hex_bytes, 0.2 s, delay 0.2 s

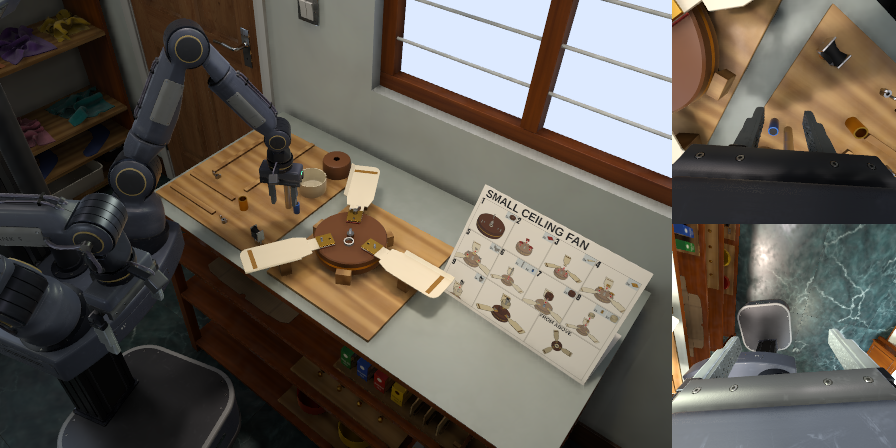R -346 801 603, 0 100 0, -39 0 -92, 110. L -155 1089 1228, 0 100 0, -98 1 20, 48. Base. Camera 1201, -1 69 72, 100 1 0

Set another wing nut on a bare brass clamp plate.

8008008008008008000008A8A558768097F29C990C800800800
